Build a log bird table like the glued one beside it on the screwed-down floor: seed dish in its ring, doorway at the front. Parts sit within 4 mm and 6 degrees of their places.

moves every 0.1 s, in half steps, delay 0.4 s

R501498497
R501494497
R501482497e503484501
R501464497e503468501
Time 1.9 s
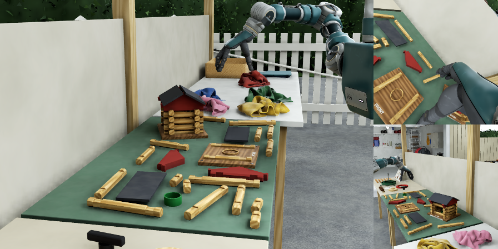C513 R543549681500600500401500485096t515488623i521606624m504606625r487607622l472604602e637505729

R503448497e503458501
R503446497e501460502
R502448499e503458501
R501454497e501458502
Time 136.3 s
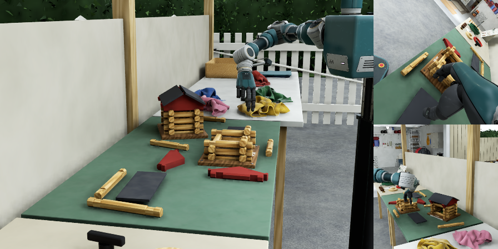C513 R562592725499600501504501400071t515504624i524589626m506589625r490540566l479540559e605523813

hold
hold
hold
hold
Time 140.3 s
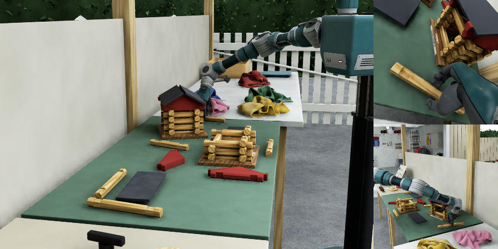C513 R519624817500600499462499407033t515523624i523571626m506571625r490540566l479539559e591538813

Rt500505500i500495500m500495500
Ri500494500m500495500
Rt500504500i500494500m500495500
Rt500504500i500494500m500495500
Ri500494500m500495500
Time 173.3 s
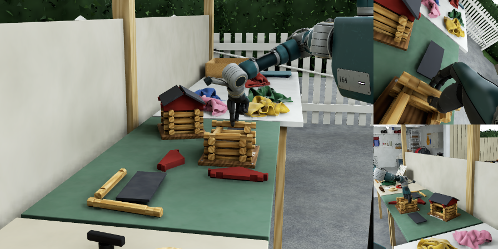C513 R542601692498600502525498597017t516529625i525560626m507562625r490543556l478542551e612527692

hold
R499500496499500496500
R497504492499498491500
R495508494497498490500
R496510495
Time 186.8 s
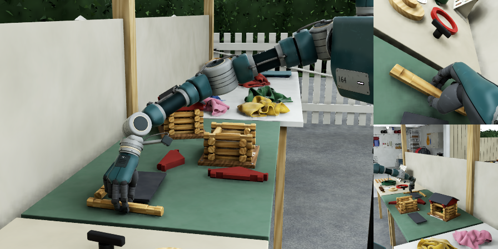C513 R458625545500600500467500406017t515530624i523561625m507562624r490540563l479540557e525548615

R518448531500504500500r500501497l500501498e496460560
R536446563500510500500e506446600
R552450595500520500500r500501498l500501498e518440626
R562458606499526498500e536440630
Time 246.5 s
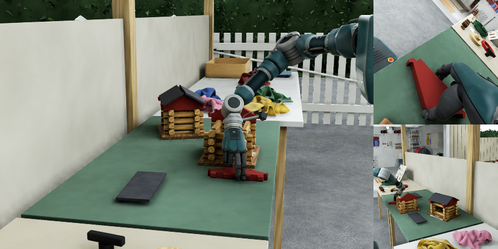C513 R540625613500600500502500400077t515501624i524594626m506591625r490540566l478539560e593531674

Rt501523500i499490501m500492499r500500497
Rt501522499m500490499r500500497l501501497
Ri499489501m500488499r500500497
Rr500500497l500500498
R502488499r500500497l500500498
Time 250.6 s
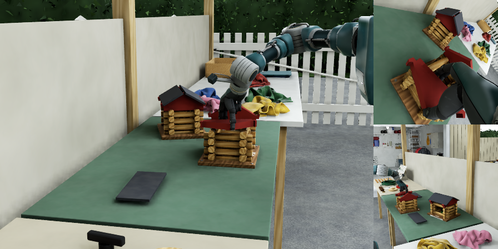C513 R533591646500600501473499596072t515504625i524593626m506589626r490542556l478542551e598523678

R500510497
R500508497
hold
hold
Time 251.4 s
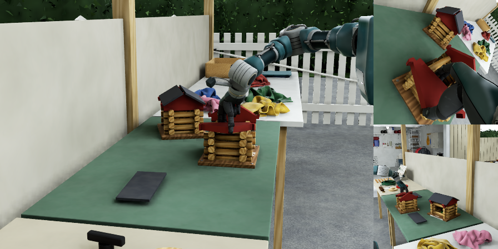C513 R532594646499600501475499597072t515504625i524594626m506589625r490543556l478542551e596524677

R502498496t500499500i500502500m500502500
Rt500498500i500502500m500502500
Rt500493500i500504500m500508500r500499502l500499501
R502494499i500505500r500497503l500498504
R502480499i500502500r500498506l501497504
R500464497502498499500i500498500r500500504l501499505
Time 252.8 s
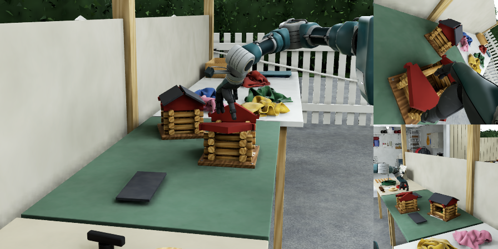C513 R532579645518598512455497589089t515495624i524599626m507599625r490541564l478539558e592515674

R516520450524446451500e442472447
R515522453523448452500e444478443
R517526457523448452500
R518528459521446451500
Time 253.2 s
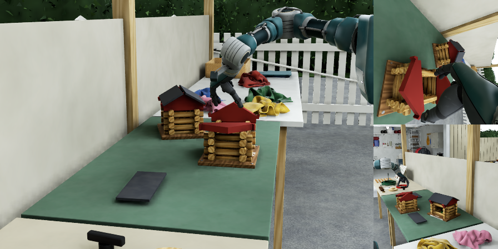C513 R534573640540583538425506566089t515495624i524599626m507599625r490541566l479539560e582506666

R518530459521446451500
R518530459521446451500
R516530460521446454500
R519530463521448454500e463508447
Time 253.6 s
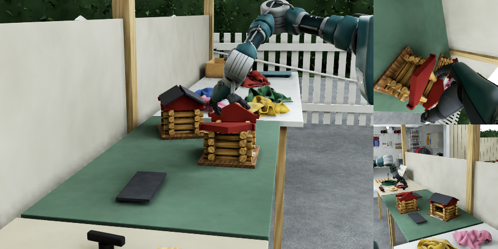C513 R537577633545559567411526538089t515495624i524599626m507599625r490541566l479539560e571504655

R522532464523448452500
R522530464521446451500
R522532464521446451500
R523532468521448451500
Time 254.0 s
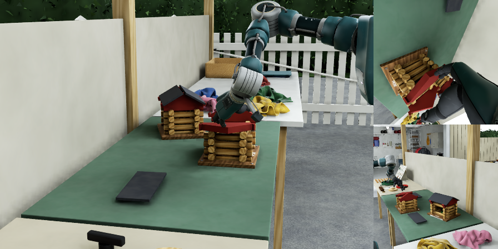C513 R539582626532533589416552511089t515495624i524599626m507599625r490541566l479539560e563506644

R524536469521448451500e483542470
R523538478520446452500e492554491
R517532504520446452500e502534512
R509520532523446452500e507498518
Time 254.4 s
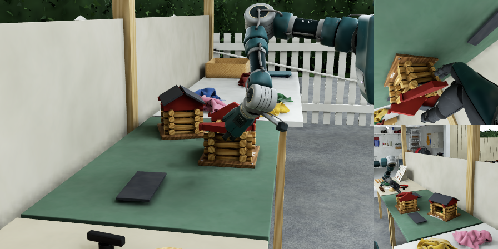C513 R542588619503510599438578494089t515495624i524599626m507599625r490541566l479539560e556509633

R498508551521448454500e516476531
R493502558521452456500e526476556
R487498556514466470500e536490571
R485500544506482485500e536502564
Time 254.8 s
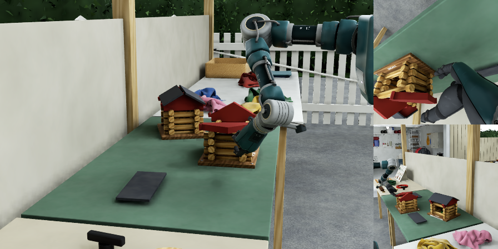C513 R544595618468500595472595490089t515495624i524599626m507599625r490541566l479539560e556516633

R488498523e522504536
R497498505502500499500e508502516
hold
hold
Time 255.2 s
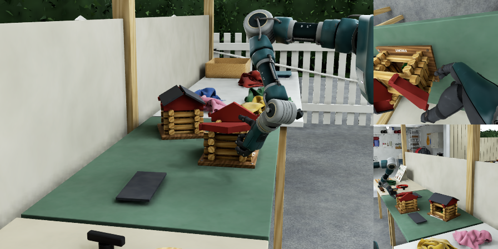C513 R541595629443500582499600499089t515495624i524599626m507599625r490541566l479539560e562513645

hold
hold
R502500499
hold
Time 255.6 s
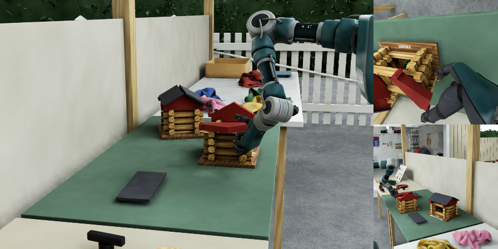C513 R540595630442501581500600499089t515495624i524599626m507599625r490541566l479539560e563513646

hold
R494498508501500502500t500506500i500495500m500495500e510508515
R487496519t500512500i500490500m500489500e521512532
R482494528503502503500t500512500i500490500m500488500e530518545
R482494528t500511500i500490500m500488500e530516542
R482496525t500511500i500490500m500488500e531518540
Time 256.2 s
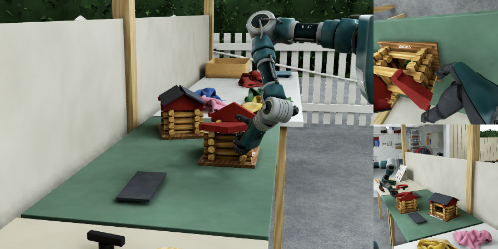C513 R540595631442500582500600500086t515496624i524597626m507598625r490541566l479539560e563514647

R484498521t500511500i500490500m500488500e529520538
R490498513t500510500i500489500m500493500e522516526
Rt500503500i500495500m500495500e510504512
R500498497t500502500i500495500m500496500
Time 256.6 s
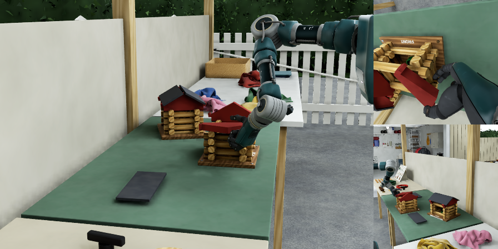C513 R536595637443499582499600500056t515511625i524583626m506582626r490541566l479539560e569517655

Rt500499500i500498500m500499500
Rt500506499i500495499m500497499l500500499
Rt500502500i500499500m500499500l500499500
Rt500505500i500494500m500495500l500500501
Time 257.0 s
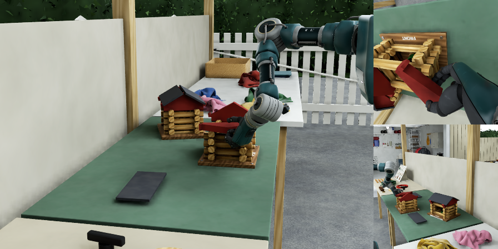C513 R534594639443499582499600500039t515519625i524574626m506573626r490541566l479539560e572519658

Rt500504500l500500501
Rt500504500i500494500m500495500
Rt500504500i500494500m500495500
Rt500504500i500494500m500495500
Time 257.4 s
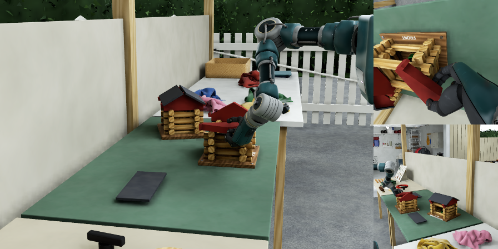C513 R534594639443499582499600500032t515523624i524570626m506570625r490541566l479539560e572519658

Rt500504500i500493500m500495500
Rt500499500i500498499m500495500
Rt500503499i499496498m500499499
Rt501514496i498492497m500496497r500500499l501500498
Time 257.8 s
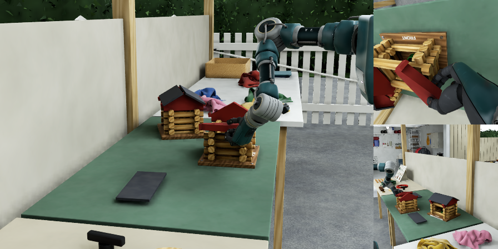C513 R534594639443499582499600500021t515527624i524563626m506563625r490541566l478539560e572519658

Rt502524493i498488497m499492496r500500497l501500497
Rt502527490i498485495m499489495
Rt502525491r500500497l501500497
Rr500500497
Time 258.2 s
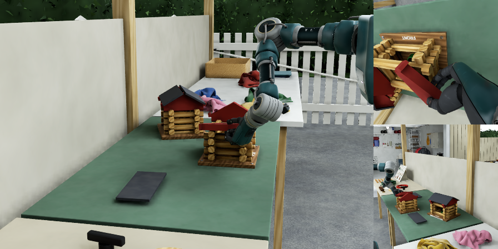C513 R534594639443499582499600500019t515528624i524561625m507561625r490541566l479539560e572519658

Rl501500498
R502488499t503525491r500500497l500500498
R502470499e518500519
R501454502490500501500r500501497l500500498e539488538
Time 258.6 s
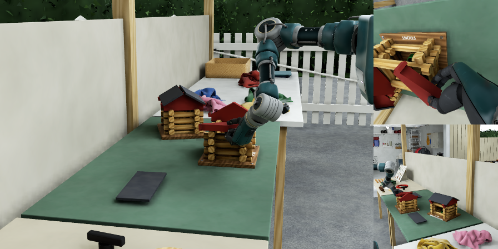C513 R534594639443499582499600500016t515530624i525561626m506561625r490540562l479539556e572519658

R502450506473502502500e564476558
R502452509453506506500e588460570
R502462509437508509500r499501498l500501499
R501472507427508509500
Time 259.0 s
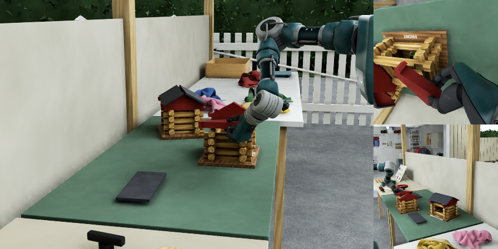C513 R534590639443501582499600498016t515530624i525561626m506561625r490540559l479539554e575518662

R501476510424508509500
R500476513424508509500t504525491i497485494r500502499l500501499
R500478513424508509500
R500480513422508510500
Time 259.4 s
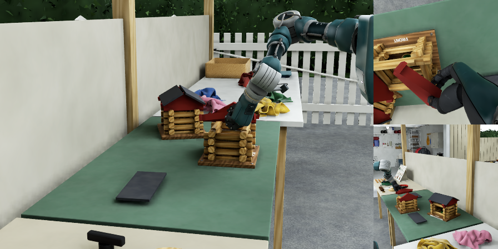C513 R535583641446532578494591459016t515530624i525561626m506561625r490542557l478540552e596512677

R501482517422508510500
R501484520424508509500
R501486523427508509500
R502492524438508507500
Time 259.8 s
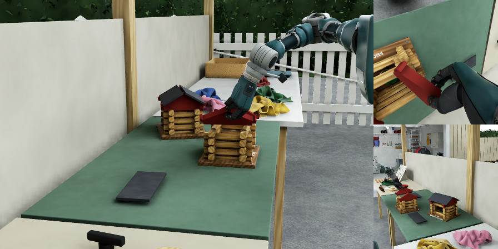C513 R535581643447566554487556418016t515529624i525561626m506561625r490543556l478541551e623515685

R502502524461506507500
R501512517481502503500
R502510506
R503504500500500500500
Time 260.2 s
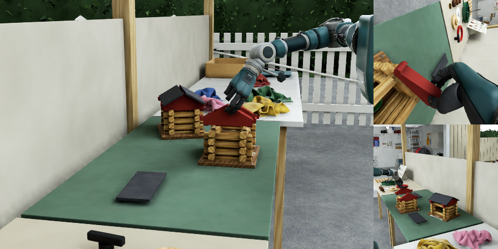C513 R535579646445581518481509402016t515529624i525561626m506561625r490543556l478541551e640519686

hold
hold
R502498496
hold
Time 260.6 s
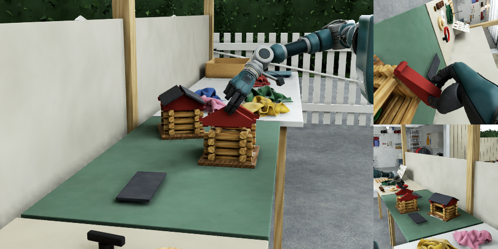C513 R535581648444582511480500402016t515529624i525561626m506561625r490543556l478541551e641520686

R501498492
hold
hold
hold
hold
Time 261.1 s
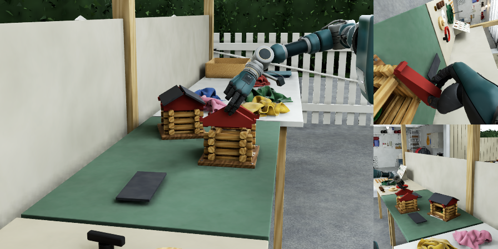C513 R535581649444582512480500402016t515529624i525561626m506561625r490543556l478541551e641520686

R505502496504502499500
R505504493507502499500
R506506492509502498500
R503508495506502498500
R503508495
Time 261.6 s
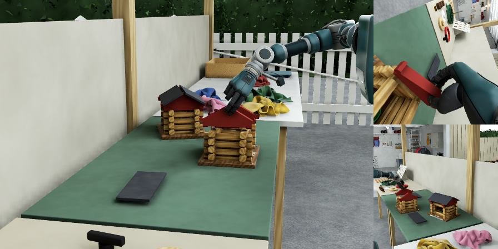C513 R535581648444582512480501402016t515529624i525561626m506561625r490543556l478541551e641520686

R503508497
R503508497
R502508499
R500508497
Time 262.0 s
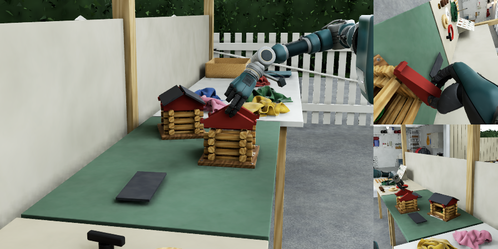C513 R536583648445582517478506403016t515529624i525561626m506561625r490543556l478541551e641520686

R502506496
R502504496
hold
hold
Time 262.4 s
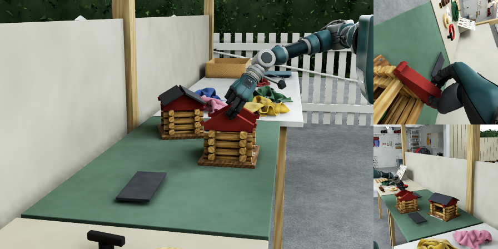C513 R536585648446582517478505403016t515529624i525561626m506561625r490543556l478541551e640520686

R500504497t503516495i498491497m500493497
Rt501503500i500498500m500499500
Rt500499500i500501500m500501500
R503500497t500499500i500502500m500502500
Rt500499500i500502500m500502500
Rt500498500i500502500m500503500
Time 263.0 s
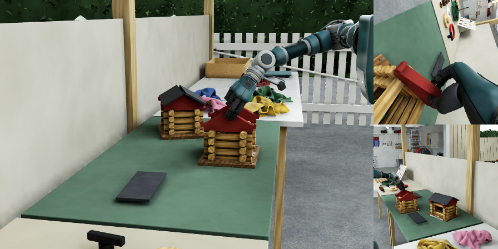C513 R536585648445582517478505403018t515528624i525561626m507561625r490543556l478541551e640520686

Rt500493500i500509500m500507500r500498502l500499502
R505496496t500489499i499513499m500512500r500499504l500499503
R512484493t501486500i499516499m500516500r500498507
R518468487t501484500i499517500m500517500l501499505
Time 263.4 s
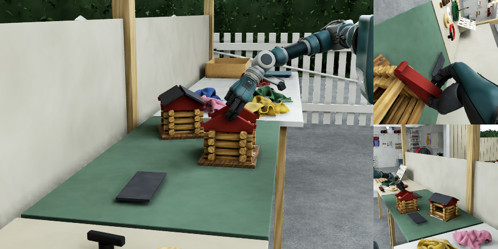C513 R536585648445582517478505403022t514526624i525564626m506564625r490543556l478541551e640520686

R513448466t500483500i500517500m500517500r500500503
R498440442t500482500i500515500m500517500r500500502l500500503
R462460420t500483499i500516499m500517500r500500502l500500502
R429490409i500513499m500513500
